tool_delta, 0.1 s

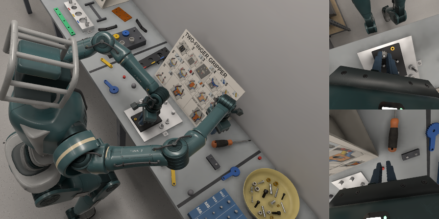R 352 1089 602, 0 100 -1, 43 -1 -90, 13. L 41 1140 656, -30 95 -2, -6 0 100, 13. Base. Camera 1995, 11 84 53, 99 -13 0

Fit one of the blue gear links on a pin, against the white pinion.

R500500500 L511509485500499503500 B500500500
